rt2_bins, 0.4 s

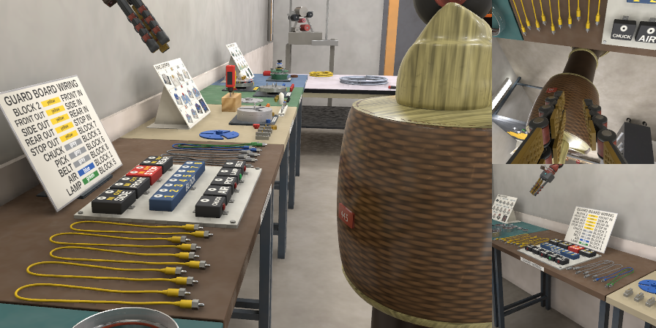R 494 -338 1272, -49 42 -76, -35 -90 -27, 24. Base. Camera 573 812 1322, -22 -94 -27, -97 22 1

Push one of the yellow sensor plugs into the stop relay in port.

0 128 128 119 128 128 128 208 128 128 128
